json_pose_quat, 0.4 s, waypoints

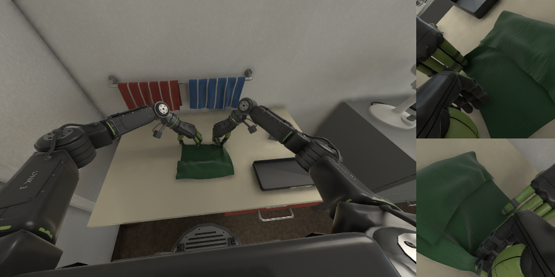R 512 -112 807, 0 0 -100, -15 99 0, 0, tips 15 39 124, 20 52 126, 4 50 125, -12 47 122, -28 49 109. L 524 41 803, 0 -2 -100, 20 98 -2, 53, tips 15 -13 125, 21 -81 125, 4 -81 125, -13 -82 122, -27 -84 110. Base. Head -6 50. Camera 100 -8 1357, 63 -6 -77, -10 -100 0
{"right": {"position": [0.512, -0.112, 0.807], "rotation": [0.000, 0.073, -0.997, -0.001], "gripper": 0.000, "thumb": [0.015, 0.039, 0.124], "index": [0.020, 0.052, 0.126], "middle": [0.004, 0.050, 0.125], "ring": [-0.012, 0.047, 0.122], "little": [-0.028, 0.049, 0.109]}, "left": {"position": [0.524, 0.041, 0.803], "rotation": [0.002, 0.098, 0.995, -0.012], "gripper": 0.053, "thumb": [0.015, -0.013, 0.125], "index": [0.021, -0.081, 0.125], "middle": [0.004, -0.081, 0.125], "ring": [-0.013, -0.082, 0.122], "little": [-0.027, -0.084, 0.110]}, "base": [0.000, 0.000, 0.000], "head": [-0.099, 0.880]}

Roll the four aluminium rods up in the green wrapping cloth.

{"right": {"thumb": [0.017, 0.059, 0.116], "index": [0.020, 0.039, 0.120], "middle": [0.004, 0.045, 0.122]}, "left": {"position": [0.524, 0.042, 0.794], "rotation": [0.003, 0.098, 0.995, -0.012], "gripper": 0.054}, "head": [-0.097, 0.879]}
